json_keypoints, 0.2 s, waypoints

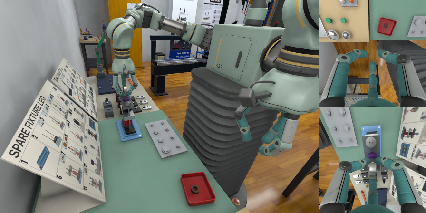R 525 -129 209, 0 0 -100, 82 -58 0, 14, tips 0 -16 146, 14 6 146, -11 7 145. L 339 356 290, -1 0 -100, 49 -87 0, 29, tips 0 23 146, 20 -11 146, -20 -11 146. Base. Camera 630 490 505, -35 -79 -51, -92 38 4
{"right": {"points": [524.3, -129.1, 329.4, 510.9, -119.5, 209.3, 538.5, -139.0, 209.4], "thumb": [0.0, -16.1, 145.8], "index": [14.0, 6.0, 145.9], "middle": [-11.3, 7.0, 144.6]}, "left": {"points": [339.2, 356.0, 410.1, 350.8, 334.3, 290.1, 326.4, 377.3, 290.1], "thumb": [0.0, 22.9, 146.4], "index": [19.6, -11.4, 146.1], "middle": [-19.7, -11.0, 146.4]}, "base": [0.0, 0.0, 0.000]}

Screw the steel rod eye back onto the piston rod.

{"right": {"points": [523.2, -129.9, 329.2, 519.4, -119.9, 209.2, 527.0, -138.9, 209.1], "thumb": [0.0, -5.5, 140.8], "index": [0.8, -1.2, 138.9], "middle": [-3.4, -1.0, 139.7]}, "left": {"points": [339.1, 355.8, 410.1, 350.7, 334.3, 290.1, 326.4, 377.1, 290.2], "thumb": [0.0, 22.3, 146.4], "index": [19.7, -11.5, 146.0], "middle": [-19.8, -10.8, 146.3]}, "base": [0.0, -0.1, 0.000]}
